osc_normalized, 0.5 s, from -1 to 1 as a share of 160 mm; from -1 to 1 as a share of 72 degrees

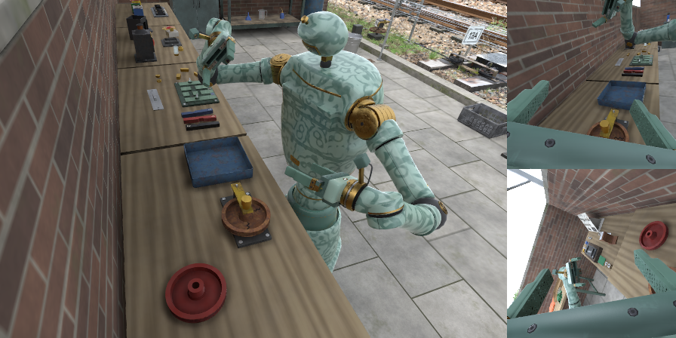R 457 -61 489, 46 85 -25, 46 -46 -76, 110. L 419 323 363, 25 -97 -7, -90 -20 -40, 110. Base. Camera 855 754 842, -43 -65 -63, -85 53 4

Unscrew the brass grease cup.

[0.175, 0.832, -0.890, -0.128, 0.863, -0.280, -1.00, 0.000, 0.000, 0.000, 0.000, 0.000, 0.000, -1.00, 0.000, 0.000, 0.000]
